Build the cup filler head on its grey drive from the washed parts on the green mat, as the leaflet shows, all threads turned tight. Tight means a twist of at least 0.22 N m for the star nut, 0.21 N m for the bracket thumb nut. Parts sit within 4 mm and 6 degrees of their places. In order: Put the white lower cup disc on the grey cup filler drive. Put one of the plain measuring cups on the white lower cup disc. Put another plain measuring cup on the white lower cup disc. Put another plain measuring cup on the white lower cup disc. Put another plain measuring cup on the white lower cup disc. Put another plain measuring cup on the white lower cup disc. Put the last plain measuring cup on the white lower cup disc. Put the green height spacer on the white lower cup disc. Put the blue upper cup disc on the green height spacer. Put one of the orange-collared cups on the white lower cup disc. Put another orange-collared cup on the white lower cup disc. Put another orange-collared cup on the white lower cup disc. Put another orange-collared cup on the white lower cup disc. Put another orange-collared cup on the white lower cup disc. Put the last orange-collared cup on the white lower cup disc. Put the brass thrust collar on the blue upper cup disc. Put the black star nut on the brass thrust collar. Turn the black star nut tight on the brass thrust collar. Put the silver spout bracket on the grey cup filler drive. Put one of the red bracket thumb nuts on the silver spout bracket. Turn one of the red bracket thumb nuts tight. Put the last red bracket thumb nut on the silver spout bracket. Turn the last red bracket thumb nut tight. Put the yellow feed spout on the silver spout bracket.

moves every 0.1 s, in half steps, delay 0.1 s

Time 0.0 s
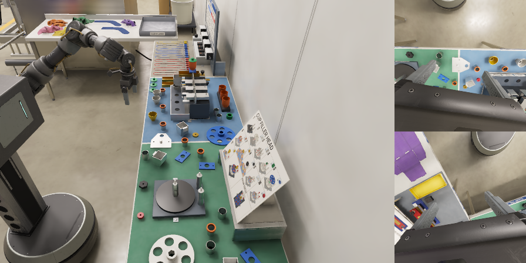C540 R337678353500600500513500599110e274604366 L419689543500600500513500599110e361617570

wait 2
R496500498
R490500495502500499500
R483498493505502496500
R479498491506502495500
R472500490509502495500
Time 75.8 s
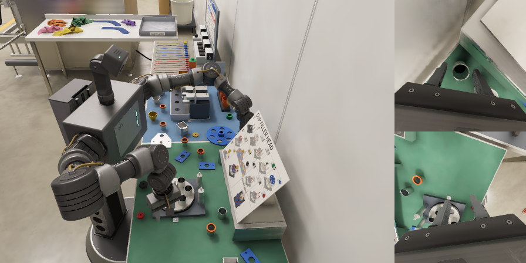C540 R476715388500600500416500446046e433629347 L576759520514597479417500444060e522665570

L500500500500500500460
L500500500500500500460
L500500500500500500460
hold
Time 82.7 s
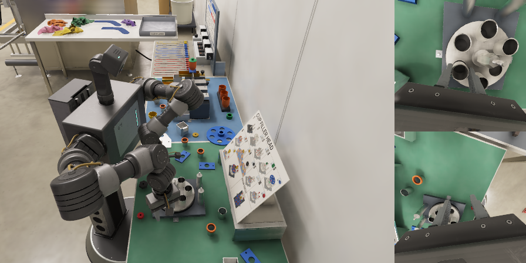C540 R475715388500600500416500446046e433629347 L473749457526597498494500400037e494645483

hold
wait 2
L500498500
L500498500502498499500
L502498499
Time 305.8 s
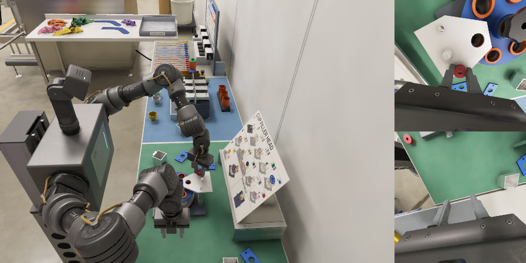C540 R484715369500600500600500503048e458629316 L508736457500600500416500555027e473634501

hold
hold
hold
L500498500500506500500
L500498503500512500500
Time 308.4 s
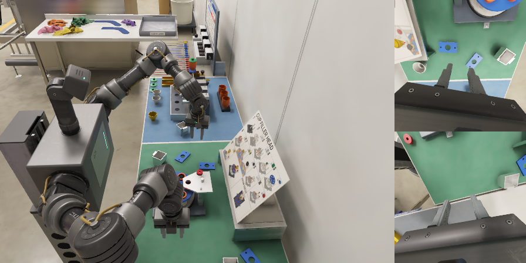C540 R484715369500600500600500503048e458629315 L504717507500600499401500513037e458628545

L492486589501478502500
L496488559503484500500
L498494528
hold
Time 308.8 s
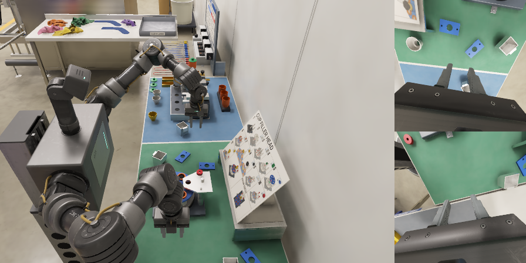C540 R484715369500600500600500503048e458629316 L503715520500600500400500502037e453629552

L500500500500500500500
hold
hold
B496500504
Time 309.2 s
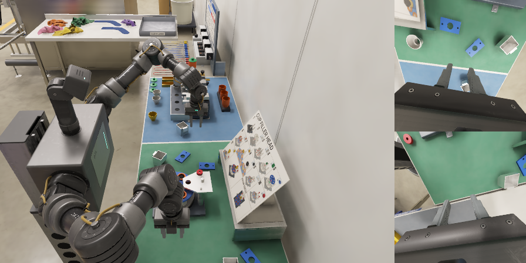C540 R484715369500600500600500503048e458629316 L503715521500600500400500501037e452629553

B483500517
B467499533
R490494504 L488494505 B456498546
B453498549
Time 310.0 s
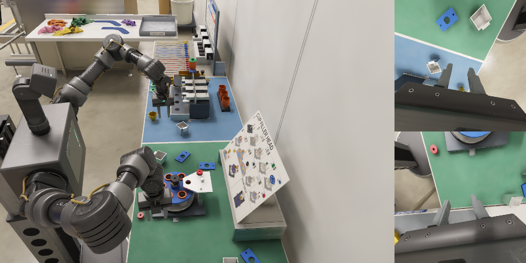C540 R469715385501600499598500520048e453629328 L460714538501600500401501484037e405629561

hold
hold
hold
hold
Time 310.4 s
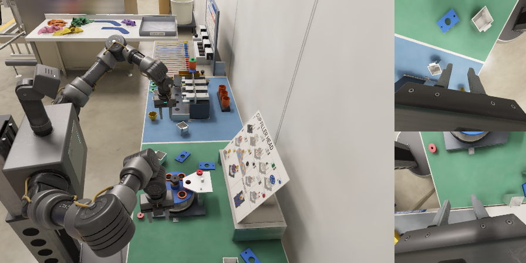C540 R470715384500600500598500520048e453629327 L463715537500600500401500484037e406629560

hold
hold
hold
hold
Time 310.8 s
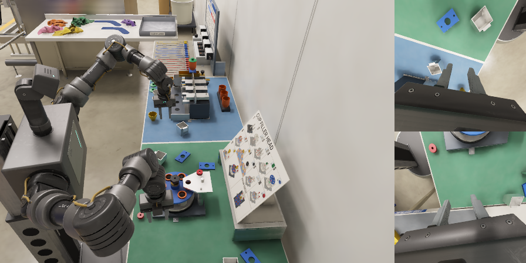C540 R470715384500600500598500520048e453629327 L462715537500600500401500484037e406629560

R495502504500498500500
R488514513500486500500
R478532530500470500503
R462552551500450500500
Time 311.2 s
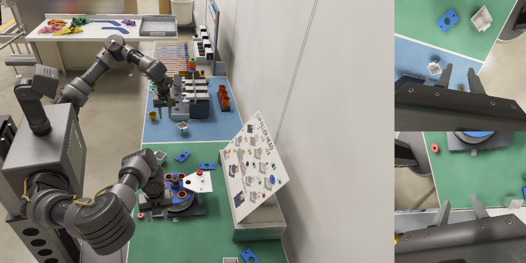C540 R468718387500600500595500530048e455630330 L462715537500600500401500484037e406629560

R450568567500436500500
R441576575500428500500e557524593
R441576578501426502500e556530605
R441578575501426502500e554540617
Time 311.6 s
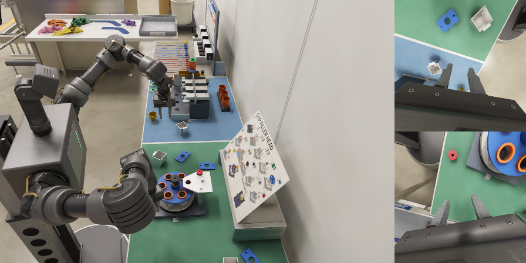C540 R457733402500600499571500571051e466635348 L462715538500600500401500484037e406629560

R442578574503428500500
R444580570503432500500
R449580563500438500500
R464568547500456500500
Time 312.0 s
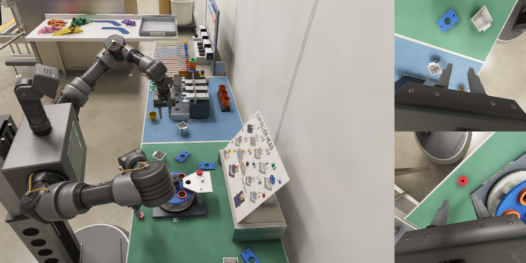C540 R447747414500600500535500594051e473644367 L462715537500600500401500484037e406629560

R480550528502474499500
R492528509503490500500
hold
hold
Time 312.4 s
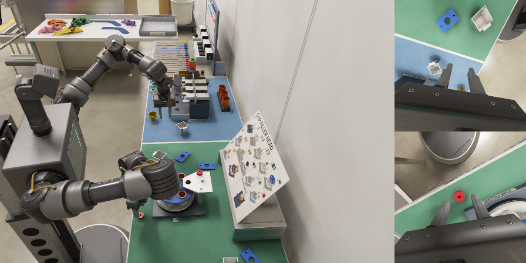C540 R443756419500600500519500598051e477655380 L462715538500600500401500484037e406629560

R500498500500500500500
hold
R500510500
R502530496
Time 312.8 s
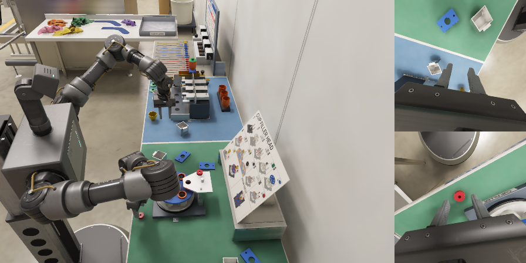C540 R443756419500600500519500598051e477655380 L462715538500600500401500484037e406629560

R502544496e507538508
R503546497
R500532500
R499516498
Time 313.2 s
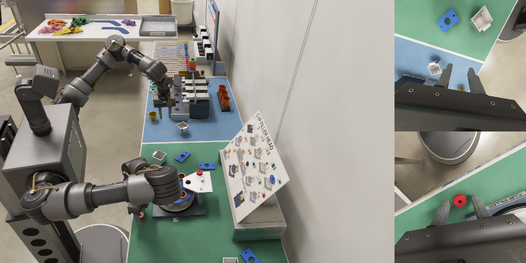C540 R443765419500600500519500598051e478663381 L462715538500600500401500484037e406629560

hold
hold
R500500500499500498460
R501500502499500498460
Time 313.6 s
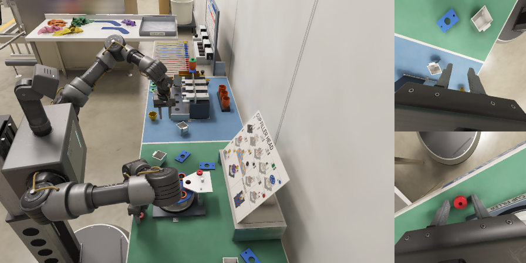C540 R443765419500600500519500598051e478664381 L462715537500600500401500484037e406629560

R500500500500500500460
R500500500500500500466
hold
hold
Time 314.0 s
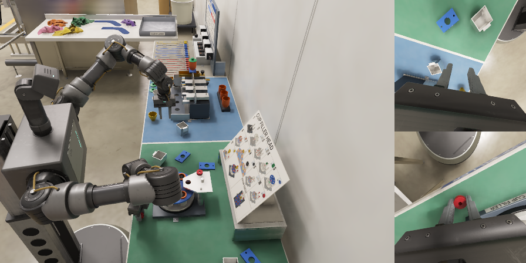C540 R443765419500600500519500598027e478664382 L462715537500600500401500484037e406629560

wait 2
R500472500
R500440500
R507404502500502500500
R520386504500504500500e470388460
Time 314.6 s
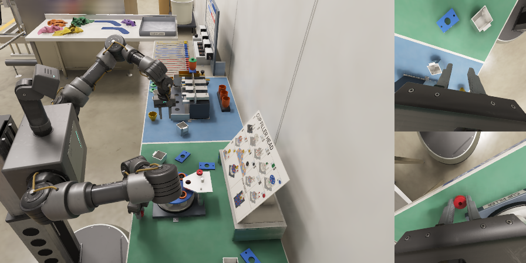C540 R443760419501600500519500598027e477658381 L462715537500600500401500484037e406629560

R550388512500508500500e467396447
R578408520501514502500e471430448
R606434527500518503500e483462462
R623458531500520500500e493484485
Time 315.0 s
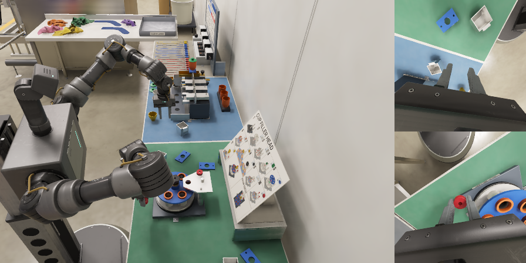C540 R452739421501600500524500597027e472639371 L462715537500600500401500484037e406629560

R628474532499520498500e500498506
R631476532499522498500e501500523
R628476532500522497500
R628478532500522497500
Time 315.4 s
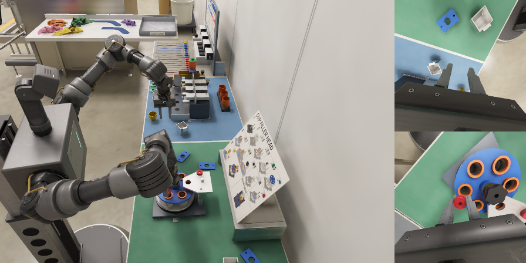C540 R481731428499600500540501592027e471637373 L462715538500600500401500484037e406629560

R623484528500520497500
R617492528500520497500
R588508522499514498500
R558520515499510498500
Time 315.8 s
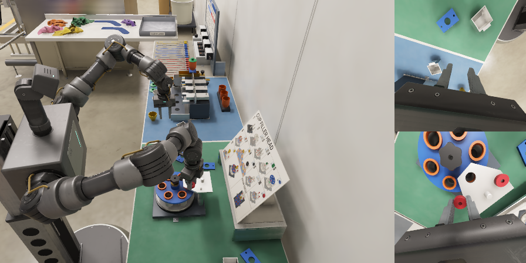C540 R502728433500600500551500586027e471640382 L462715537500600500401500484037e406629560

R528518508
hold
hold
hold
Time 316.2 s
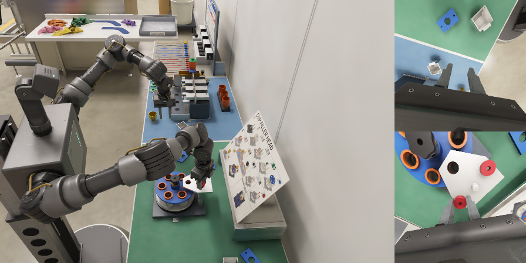C540 R510730436500600500555500584027e472643389 L462715538500600500401500484037e406629560

hold
R500502500
R502504499
R500506497500508500500
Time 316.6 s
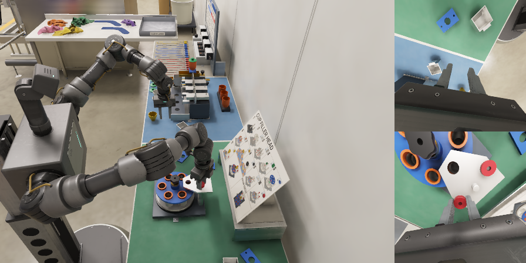C540 R510731436500600500555500584027e472644389 L462715538500600500401500484037e406629560

R499506498500524500500
R500508500500536500500
R500508500500538500500
R500510500500540500500
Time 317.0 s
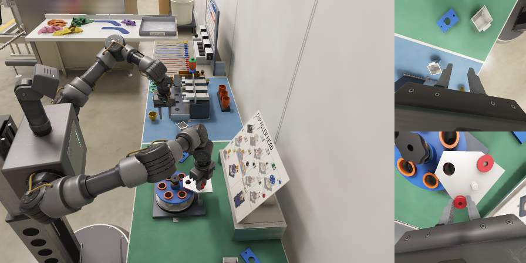C540 R510732435500600500571500570027e473646388 L462715538500600500401500484037e406629560

R500510500500540500500
R500510500500540500500
R500508500500538500500
R500506500500530500500
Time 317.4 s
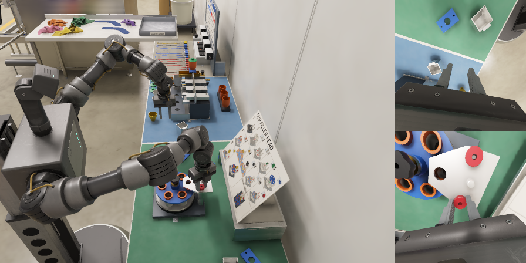C540 R510734435500600500588500548027e474649388 L462715537500600500401500484037e406629560

R500504500
hold
R500504500500500500500
hold
R500504500500508500500
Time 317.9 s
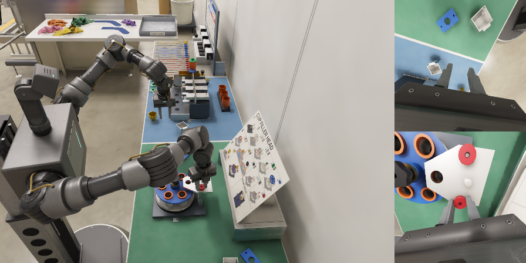C540 R510734435500600500591500542027e474649388 L462715537500600500401500484037e406629560

R500504500500548500500e499498498
R500504500500592500500e499496498
R500504500500616500500e500502497
R500504500500622500500e500502494
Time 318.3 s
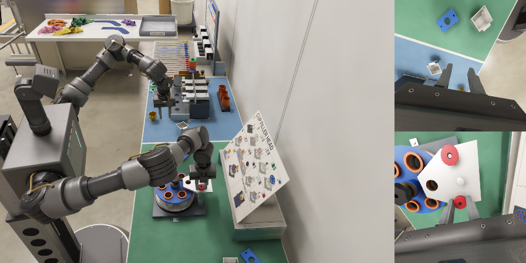C540 R510734435500600500600500501027e474649388 L462715538500600500401500484037e406629560

R500504500500626500500e500502497
R500504500499624498500e500502497
R499504498499626498500e502502499
R499504498500624500500e500498500
